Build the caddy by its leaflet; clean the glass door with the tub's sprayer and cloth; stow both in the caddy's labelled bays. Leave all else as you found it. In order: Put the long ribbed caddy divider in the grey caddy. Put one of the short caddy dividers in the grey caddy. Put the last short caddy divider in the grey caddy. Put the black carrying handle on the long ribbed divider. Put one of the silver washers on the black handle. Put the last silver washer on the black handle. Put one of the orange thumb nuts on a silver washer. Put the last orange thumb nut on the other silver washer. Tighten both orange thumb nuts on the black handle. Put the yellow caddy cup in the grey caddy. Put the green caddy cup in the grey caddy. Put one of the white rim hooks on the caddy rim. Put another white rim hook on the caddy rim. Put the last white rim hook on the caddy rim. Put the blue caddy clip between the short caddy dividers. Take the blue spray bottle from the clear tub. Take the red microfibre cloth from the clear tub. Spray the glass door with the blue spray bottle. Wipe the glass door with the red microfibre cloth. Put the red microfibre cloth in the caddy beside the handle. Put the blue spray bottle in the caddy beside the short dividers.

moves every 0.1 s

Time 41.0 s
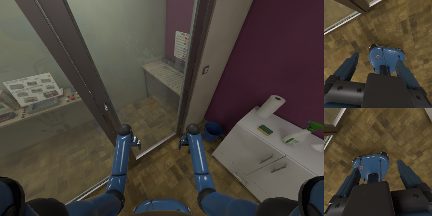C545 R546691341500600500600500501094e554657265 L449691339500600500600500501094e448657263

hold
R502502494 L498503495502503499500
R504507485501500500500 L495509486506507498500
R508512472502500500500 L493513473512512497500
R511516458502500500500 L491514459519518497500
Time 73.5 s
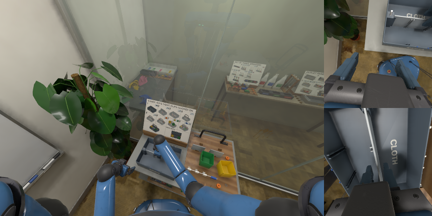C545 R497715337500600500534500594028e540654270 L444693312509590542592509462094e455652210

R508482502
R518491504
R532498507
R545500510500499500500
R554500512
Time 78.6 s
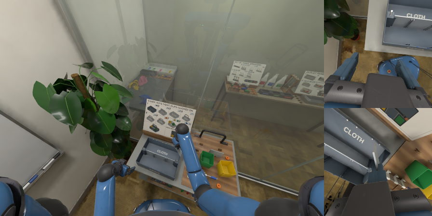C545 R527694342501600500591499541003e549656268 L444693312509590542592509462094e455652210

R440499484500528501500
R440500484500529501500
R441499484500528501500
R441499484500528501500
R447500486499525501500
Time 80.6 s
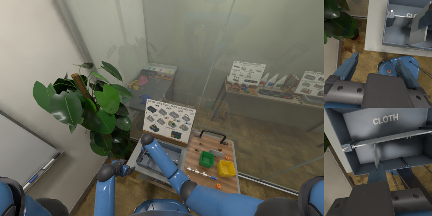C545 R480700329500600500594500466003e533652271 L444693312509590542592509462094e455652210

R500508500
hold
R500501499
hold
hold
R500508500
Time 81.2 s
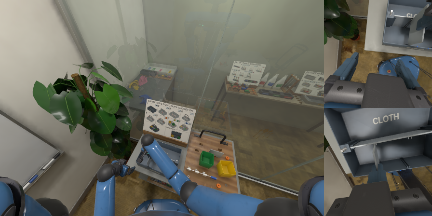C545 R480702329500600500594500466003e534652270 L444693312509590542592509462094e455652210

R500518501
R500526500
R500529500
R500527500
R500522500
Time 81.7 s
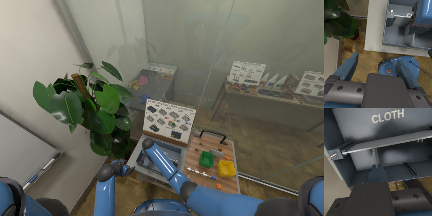C545 R480716329500600500594500466003e534653270 L444693312509590542592509462094e455652210

R500515500
R500509500
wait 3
R500500500500500500525
hold
hold
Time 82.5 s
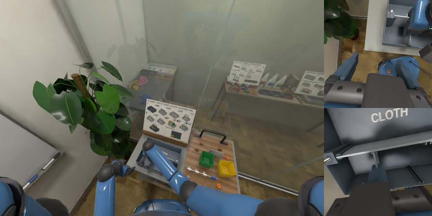C545 R480720329500600500594500466003e534652270 L444693312509590542592509462094e455652210

hold
hold
hold
hold
hold
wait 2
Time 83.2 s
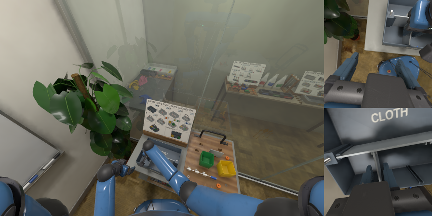C545 R480720329500600500594500466028e534652270 L444693312509590542592509462094e455652210

R500494500
R500484500
R501477499
R503477500500499500500
R511483501500496499500
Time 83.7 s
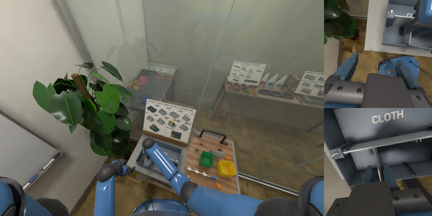C545 R481712329499600500594501466028e534653270 L444693312509590542592509462094e455652210

R524492503500492499500
R539499504500487500500
R552501505500482500500
R559500506500479500500
R561500507500478500500
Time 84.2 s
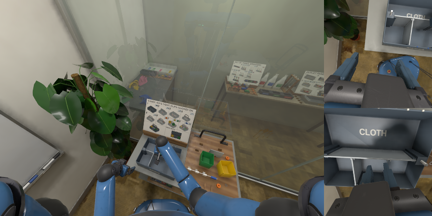C545 R503710332499600500600501493028e545656263 L444693312509590542592508462094e455652210

R561501507500478499500
R561501506500478499500
R561500507500479499500
R561500507500479499500
R562500507500478499500
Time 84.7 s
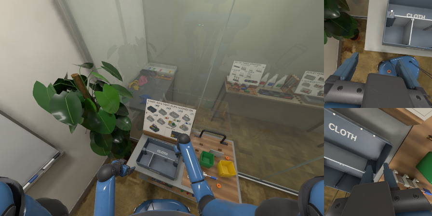C545 R537710336499600500594501534028e553658258 L444693312509590542592508462094e455652210

R562499507500478499500
R562498507500478499500
R561497507500479499500
R561496507501479499500
R561496507501478499500
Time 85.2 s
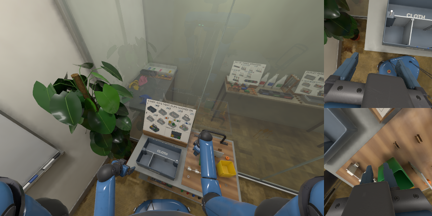C545 R571709340499600500573501569028e558657261 L444693312509590542592509462094e455652210

R562497507500478499500
R563496508500478499500
R559496508500480499500
R552497507500482499500
R542497505500485499500
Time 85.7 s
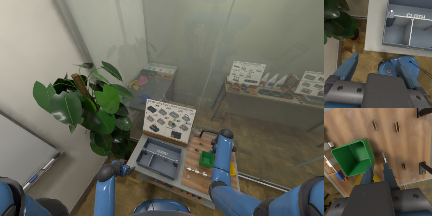C545 R602707344499600500541500591028e568654272 L444693312509590542592509462094e455652210

R528497503500490499500
R516498502500495499500
hold
hold
hold
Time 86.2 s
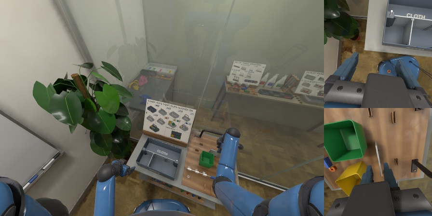C545 R611706345500600500531500595028e572652275 L444693312509590542592509462094e455652210

hold
R501508502
R501517503
R500521502
R500522501
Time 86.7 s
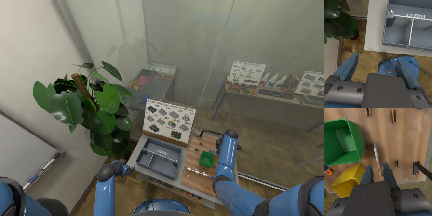C545 R611713345500600500532501595028e572652276 L444693312509590542592509462094e455652210

R500519500
R500514500
R500507500
hold
hold
R500499500500500500472
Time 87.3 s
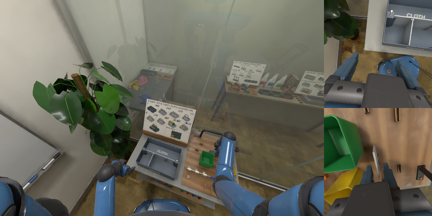C545 R611719345500600500532500595028e573652276 L444693312509590542592509462094e455652210

hold
hold
hold
hold
hold
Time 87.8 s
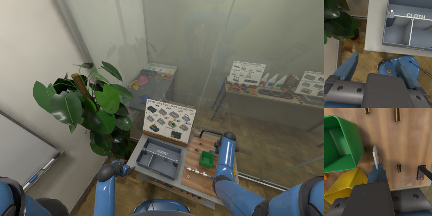C545 R611719345500600499532501595003e573652276 L444693312509590542592509462094e455652210

R501498501
R501490501
R499481501
R494477502502503499500
R486476502503506500500
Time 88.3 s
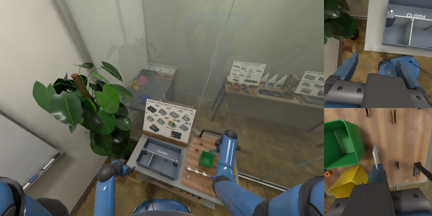C545 R610712346500600501533499594003e572652275 L444693312509590542592509462094e455652210

R473471501504510500500
R462464502506515500500
R456460503506518501500
R454460503506519501500
R451463501506520501500
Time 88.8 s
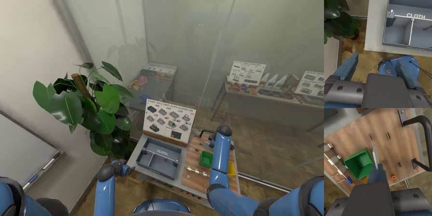C545 R590693347502599511558490581003e564656268 L444693312509590542592509462094e455652210

R448469498505521502500
R445480492502523502500
R442492486500525503500
R441501482499526504500
R441507479497526505500
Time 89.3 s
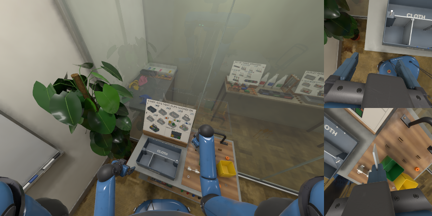C545 R560684341505599514588489547003e556658260 L444693312509590542592509462094e455652210

R441510479497525505500
R441511479497525504500
R441511479497526504500
R441510479497526505500
R442510479497525505500
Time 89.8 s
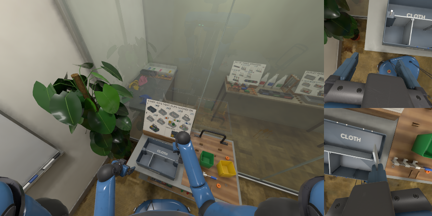C545 R527689330503600507600497501003e552658255 L444693312509590542592509462094e455652210

R444510480497524505500
R452509483497521504500
R462509487497516503500
R477512492497510501500
R489514496497505499500
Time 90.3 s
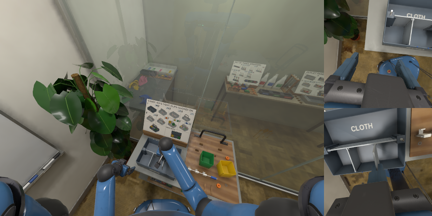C545 R505695321500600502595501468003e549658256 L444693312509590542592509462094e455652210

R496509498
hold
hold
hold
R500505500
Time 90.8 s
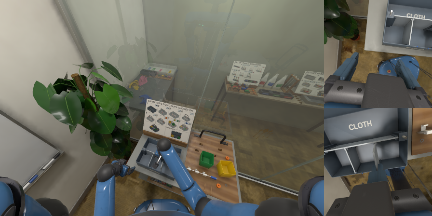C545 R504697321500600501594500466003e548658257 L444693312509590542592509462094e455652210

R500510500
R500512500
R500510500
R500506500
hold
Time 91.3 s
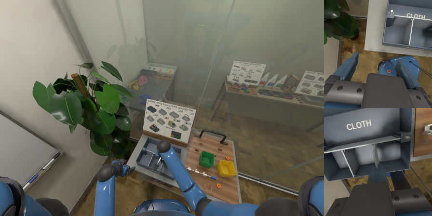C545 R504702321500600500594500466003e548658256 L444693312509590542592509462094e455652210

hold
hold
R500508500
R500517500
R500525500
R500530500
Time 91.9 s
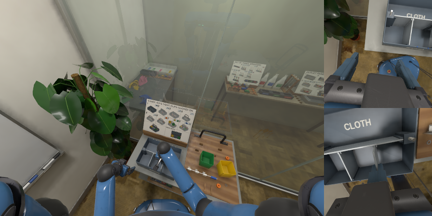C545 R504709321500600500594500466003e549658255 L444693312509590542592509462094e455652210

R500528499
R500522499
R500515500
R500509500
hold
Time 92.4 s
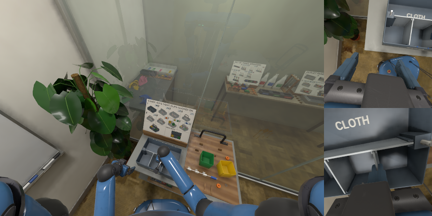C545 R504720321500600500594500466003e549658255 L444693312509590542592509462094e455652210

R500501500
hold
hold
R500500500
hold
hold
hold
R500500500500500500533
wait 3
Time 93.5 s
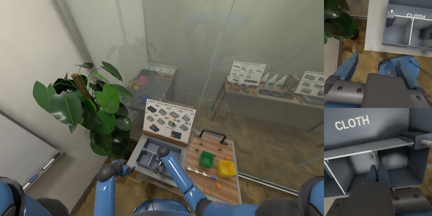C545 R504720321500600500594500466017e549658255 L444693312509590542592509462094e455652210

hold
hold
hold
hold
R500496500
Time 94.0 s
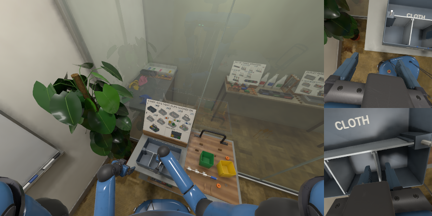C545 R504720321500600500594500466036e549658255 L444693312509590542592509462094e455652210

R500487500
R501480499
R502477500
R506479503500498500500
R516487509501493499500
